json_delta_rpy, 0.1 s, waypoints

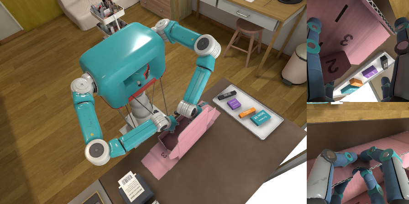R 384 -10 805, -7 47 -88, 75 61 26, 0, tips 0 -11 120, 14 0 120, 0 2 121, -8 0 113. L 440 123 827, -5 49 -87, -100 3 7, 126, tips 0 73 123, 73 0 123, 0 -73 123, -73 0 123. Base. Camera 741 -309 1739, -49 28 -82, 66 74 -14

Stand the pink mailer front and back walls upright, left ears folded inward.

{"right": {"position": {"x": -0.7, "y": 0.3, "z": -4.2}, "rotation": {"roll": -0.3, "pitch": 0.2, "yaw": 0.2}, "thumb": {"thumb_x": 0.0, "thumb_y": 24.5, "thumb_z": -20.4}, "index": {"index_x": -33.9, "index_y": 0.0, "index_z": -30.1}, "middle": {"middle_x": -1.0, "middle_y": -35.4, "middle_z": -41.2}, "ring": {"ring_x": 14.9, "ring_y": 0.0, "ring_z": -11.0}}, "left": {"position": {"x": 4.2, "y": -2.5, "z": -5.4}, "rotation": {"roll": 2.5, "pitch": -3.5, "yaw": -0.5}, "thumb": {"thumb_x": 0.0, "thumb_y": -0.1, "thumb_z": 0.0}, "index": {"index_x": 0.4, "index_y": 0.0, "index_z": -0.3}, "middle": {"middle_x": 0.0, "middle_y": 6.1, "middle_z": 1.9}, "ring": {"ring_x": -0.3, "ring_y": 0.0, "ring_z": 0.1}}, "base": {"forward": 1.1, "left": 0.0, "turn_left": 0.0}}
